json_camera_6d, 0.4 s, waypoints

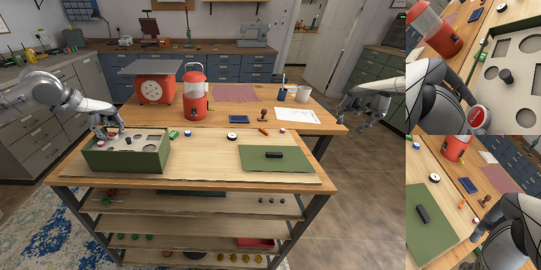R 415 -31 478, 0 81 59, -44 -53 72, 19, tips 15 26 134, 17 76 136, 7 47 80, -11 43 71. L -324 -4 607, 0 80 60, -74 40 -54, 23, tips 14 -24 134, 17 -78 135, 7 -49 68, -11 -47 60. Base. Head 3 36. Camera 1301, 0 -81 -59
{"right": {"position": [0.415, -0.031, 0.478], "rotation": [-0.898, 0.256, -0.358, -0.440, -0.530, 0.725], "gripper": 0.019, "thumb": [0.015, 0.026, 0.134], "index": [0.017, 0.076, 0.136], "middle": [0.007, 0.047, 0.080], "ring": [-0.011, 0.043, 0.071]}, "left": {"position": [-0.324, -0.004, 0.607], "rotation": [0.671, 0.446, -0.592, -0.741, 0.401, -0.539], "gripper": 0.023, "thumb": [0.014, -0.024, 0.134], "index": [0.017, -0.078, 0.135], "middle": [0.007, -0.049, 0.068], "ring": [-0.011, -0.047, 0.060]}, "base": [0.000, 0.000, 0.000], "head": [0.046, 0.629]}

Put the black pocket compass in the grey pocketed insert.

{"right": {"position": [0.415, -0.031, 0.478], "rotation": [-0.898, 0.256, -0.358, -0.440, -0.530, 0.725], "gripper": 0.019, "thumb": [0.015, 0.026, 0.134], "index": [0.017, 0.075, 0.136], "middle": [0.007, 0.047, 0.080], "ring": [-0.011, 0.043, 0.071]}, "left": {"position": [-0.314, -0.027, 0.593], "rotation": [0.671, 0.446, -0.592, -0.741, 0.401, -0.539], "gripper": 0.031, "thumb": [0.013, -0.018, 0.134], "index": [0.017, -0.083, 0.135], "middle": [0.007, -0.046, 0.077], "ring": [-0.011, -0.043, 0.069]}, "base": [0.000, 0.000, 0.000], "head": [0.046, 0.629]}
